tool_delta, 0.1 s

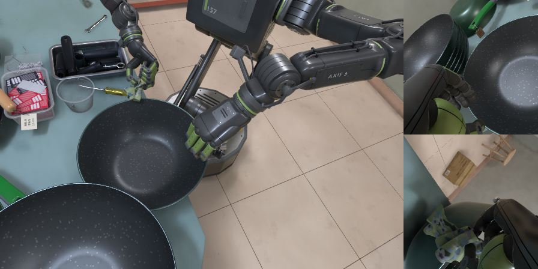R -96 633 555, -19 28 -94, 94 34 -8, 0, tips 18 37 106, 19 51 108, 7 45 62, -10 43 56, -22 42 51. L 89 520 316, -1 100 0, 90 1 44, 26, tips 15 -26 124, 21 -67 125, 4 -67 125, -12 -68 121, -28 -70 109. Camera 750, 13 83 54, 99 -16 0

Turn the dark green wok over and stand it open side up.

R503514506508503502501t502515491i503485489m500500500r500500500l500500500 L496498498499500500499t500500500i500500500m499500500l500500500
